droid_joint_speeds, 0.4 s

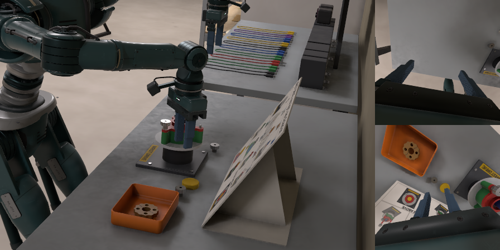R joints 95 42 -99 90 -85 85 3, 507 -212 965, -1 1 -100, -71 71 1, 35. L joints 112 66 -102 101 -80 97 -145, 440 352 1062, 0 0 -100, 0 -100 0, 110. Torso joints 404. Base. Camera 841 -1533 1540, -22 90 -37, 96 27 8

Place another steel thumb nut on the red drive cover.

[-0.30, -0.06, -0.18, -0.18, -0.17, -0.38, -1.71, 0.69, -0.01, 0.01, -0.01, 0.01, -0.01, -0.02, 0.00, 0.00, 0.009, 0.000, 0.000, 0.000]
